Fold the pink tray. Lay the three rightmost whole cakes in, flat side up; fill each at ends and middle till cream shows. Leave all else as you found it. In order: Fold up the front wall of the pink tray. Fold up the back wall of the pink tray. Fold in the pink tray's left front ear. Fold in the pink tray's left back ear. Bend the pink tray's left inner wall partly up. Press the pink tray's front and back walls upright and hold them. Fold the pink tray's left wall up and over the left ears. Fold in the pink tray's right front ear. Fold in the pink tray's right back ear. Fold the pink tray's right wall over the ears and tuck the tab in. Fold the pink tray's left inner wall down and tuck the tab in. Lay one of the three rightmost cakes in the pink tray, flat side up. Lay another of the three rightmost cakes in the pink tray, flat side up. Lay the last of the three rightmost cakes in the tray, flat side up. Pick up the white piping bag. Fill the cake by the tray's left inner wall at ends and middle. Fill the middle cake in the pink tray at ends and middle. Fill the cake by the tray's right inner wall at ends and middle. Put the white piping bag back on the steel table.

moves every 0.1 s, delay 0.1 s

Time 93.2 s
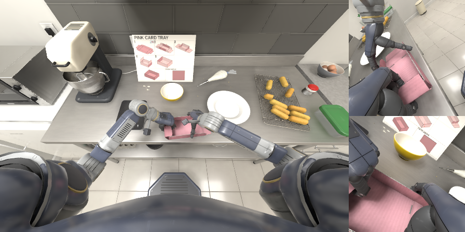C558 R527651331486599493489505599096t527470615i522607620m504608628r483640603l461625583e606605268 L494652324500600500401500489010t521471624i515434621m504458563r490462559l479462554e421620267 E500558

L496494499m501504500
L494492499t500499500m504501503
L493487499501500497500m503496505
L492481498501500494500m503494503
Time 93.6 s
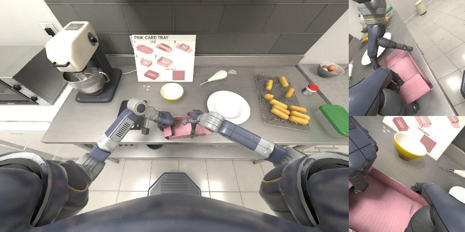C558 R527651331486599493489505599096t527470615i522607620m504608628r483640603l461625583e606605268 L492650324500600500401500489009t522473625i515434621m505464562r490462559l479462554e420619267 E500558

L492477498501500493500m500495501
L491475498501500493500t499499499m499499499e493498498
L488474498500500493500i501500502e492497497
L484474498500500491500i503503502e494499492
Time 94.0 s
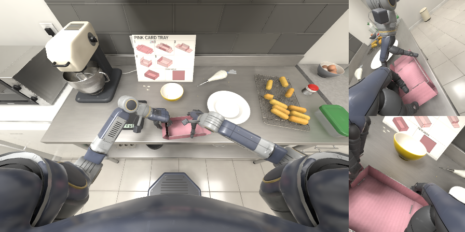C558 R527651331486599493489505599096t527470615i522607620m504608628r483640603l461625583e606605268 L489640324510599502401510489011t522472625i515434621m506458565r490462559l479462554e418619264 E500558

L477481497501500489500i504504501m500501499
L471491496502500488500i504502502
L469500495501500489500
L471505496500500491500i501499502
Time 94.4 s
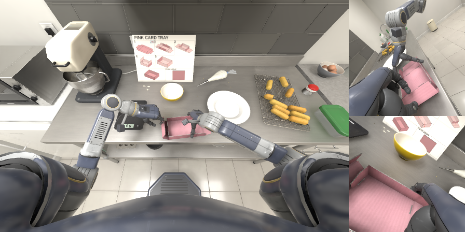C558 R527651331486599493489505599096t527470615i522607620m504608628r483640603l461625583e606605268 L480632323526597504404526489008t521471624i519437623m506460564r490462559l479462554e418621257 E500558

L482504498500500495500
hold
L500500499500500500500
hold
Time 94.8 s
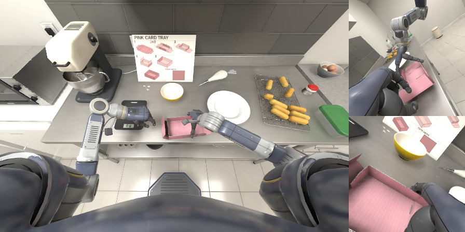C558 R527651331486599493489505599096t527470615i522607620m504608628r483640603l461625583e606605268 L472633322534594504407534489009t521471624i520436625m506460564r490462559l479462554e420622251 E500558

L500500499
L500503499500500499500
L504513499501500494500
L508524499501500488500
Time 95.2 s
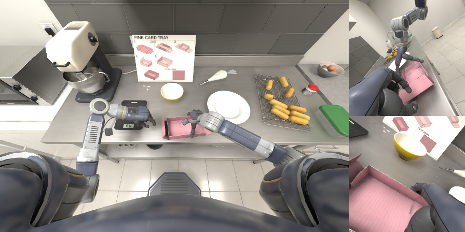C558 R527651331486599493489505599096t527470615i522607620m504608628r483640603l461625583e606605268 L472634322535594504407535489009t521471624i520436625m506460564r490462559l479462554e421623251 E500558

L509527500502500485500
L509523500502500486500
L510516501501500489500
L513510501501500491500
